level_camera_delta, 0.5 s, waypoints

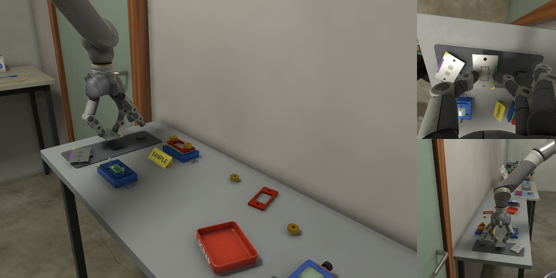R -303 389 925, 0 100 0, 70 0 71, 29, tips 0 -28 175, 30 102 173, 0 24 178, -30 104 172. Camera 457, 2 41 91, 100 -4 0

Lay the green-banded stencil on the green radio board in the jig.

R502494497500497500485t500504499i500496503m500492497r500493504
